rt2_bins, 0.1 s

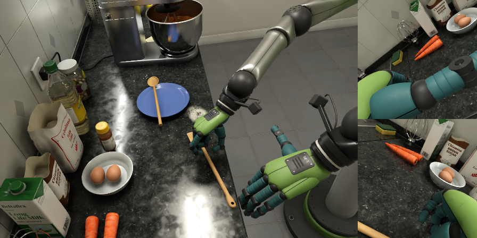R 720 201 949, 10 29 -95, 95 24 18, 15, tips 18 26 106, 17 69 108, 6 44 74, -10 40 66, -22 39 59. L 620 432 1078, 13 1 -99, -99 -10 -13, 76, tips 123 -15 39, 21 -106 124, 4 -106 125, -13 -107 122, -29 -103 103. Camera 781 736 1614, 1 -72 -69, -99 8 -9

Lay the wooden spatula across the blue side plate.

0 128 128 128 128 128 128 214 128 128 128 128 128 128 128 128 128 128 128 128 128 128 128 128 128 128 128 128 127 52 128 128 128 128 128 128 128 128 128 128 128 128 128 128 128
